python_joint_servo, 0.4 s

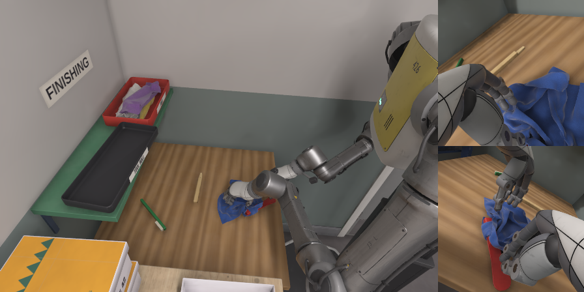R joints -16 20 -54 106 -27 -45 53, 333 -49 48, 3 16 -99, 97 24 7, 0, tips 18 46 133, 26 57 136, 6 53 134, -11 55 131. L joints 11 24 -65 100 -9 -62 74, 450 37 62, -7 -15 -99, -99 9 5, 45, tips 14 -20 134, 25 -81 136, 6 -81 136, -11 -82 132. Torso joints 938. Base. Camera 363 647 885, 22 -71 -66, -94 -33 4
right.servo_j([-0.275, 0.345, -0.940, 1.846, -0.463, -0.792, 0.919])
right.gripper.move(0.000)
right.move_thumb(0.018, 0.046, 0.133)
right.move_index(0.026, 0.057, 0.136)
right.move_middle(0.006, 0.053, 0.134)
right.move_ring(-0.011, 0.055, 0.131)
left.servo_j([0.197, 0.421, -1.131, 1.751, -0.162, -1.074, 1.287])
left.gripper.move(0.045)
left.move_thumb(0.014, -0.020, 0.134)
left.move_index(0.025, -0.081, 0.136)
left.move_middle(0.006, -0.081, 0.136)
left.move_ring(-0.011, -0.082, 0.132)
torso.move(0.938)
base.move(0.000, 0.000, 0.000)

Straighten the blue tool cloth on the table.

right.servo_j([-0.276, 0.332, -0.932, 1.798, -0.474, -0.754, 0.928])
right.move_thumb(0.018, 0.047, 0.133)
right.move_index(0.025, 0.054, 0.135)
right.move_middle(0.006, 0.054, 0.135)
left.servo_j([0.188, 0.408, -1.131, 1.699, -0.179, -1.029, 1.295])
left.move_thumb(0.014, -0.021, 0.134)
left.move_index(0.024, -0.081, 0.136)
left.move_ring(-0.011, -0.081, 0.132)
